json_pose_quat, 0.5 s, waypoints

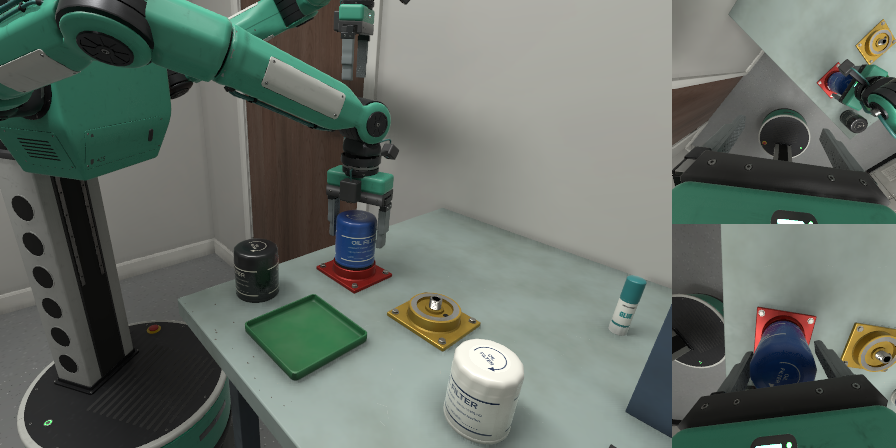R 706 -81 83, 0 0 -100, 97 -25 1, 87. L 638 120 356, 0 0 -100, 0 -100 0, 110. Camera 849 -747 396, -25 89 -40, 96 28 3
{"right": {"position": [0.706, -0.081, 0.083], "rotation": [0.003, 0.789, 0.614, 0.001], "gripper": 0.087}, "left": {"position": [0.638, 0.120, 0.356], "rotation": [0.000, -1.000, -0.001, 0.001], "gripper": 0.110}}

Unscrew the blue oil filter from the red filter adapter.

{"right": {"rotation": [0.002, 0.750, 0.661, 0.001], "gripper": 0.065}, "left": {"position": [0.638, 0.119, 0.356], "rotation": [0.001, -1.000, -0.001, 0.001]}}
